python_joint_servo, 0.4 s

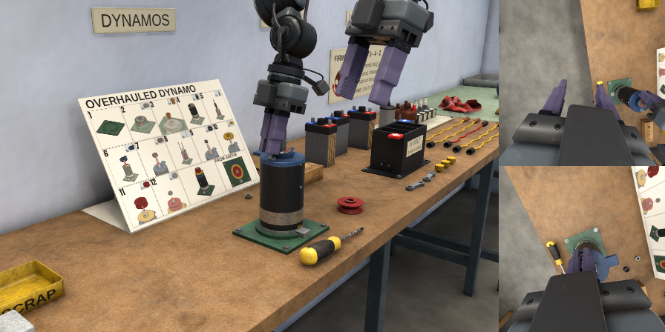R joints 53 12 -108 79 -39 -36 106, 381 19 190, 21 17 -96, 61 -79 0, 8. L joints 3 52 -74 131 60 -85 49, 265 239 327, 31 18 -94, 50 -87 0, 56. Torso joints 774. Base. Camera 424 893 427, 0 -95 -30, -100 1 -1
right.servo_j([0.920, 0.213, -1.885, 1.382, -0.681, -0.634, 1.849])
right.gripper.move(0.008)
left.servo_j([0.050, 0.905, -1.292, 2.284, 1.051, -1.486, 0.852])
left.gripper.move(0.056)
torso.move(0.774)
base.move(0.000, 0.000, 0.000)

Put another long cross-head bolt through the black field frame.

right.servo_j([0.914, 0.209, -1.890, 1.366, -0.668, -0.628, 1.838])
right.gripper.move(0.000)
